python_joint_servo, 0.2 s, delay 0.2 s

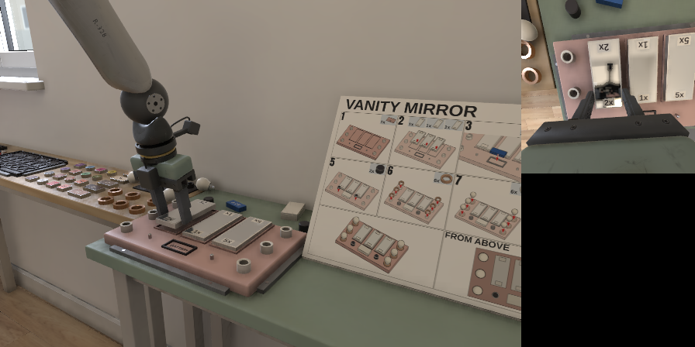R joints -36 30 3 120 3 20 -15, 411 305 770, 12 15 -98, 77 -64 0, 51. Torso joints 418. Base. Camera 489 -390 1061, 12 95 -30, 99 -13 -1
arm.servo_j([-0.622, 0.519, 0.054, 2.088, 0.055, 0.341, -0.261])
arm.gripper.move(0.051)
torso.move(0.418)
base.move(0.000, 0.000, 0.000)

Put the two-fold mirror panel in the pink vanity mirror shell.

arm.servo_j([-0.621, 0.539, 0.055, 2.090, 0.054, 0.319, -0.261])
arm.gripper.move(0.041)
